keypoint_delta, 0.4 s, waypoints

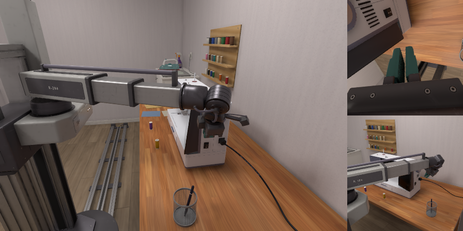R 128 309 584, 1 85 52, 7 52 -85, 7. Base. Camera 585, 0 38 93, 100 0 0

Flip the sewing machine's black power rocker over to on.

R543494542491479523488477538 B500500500
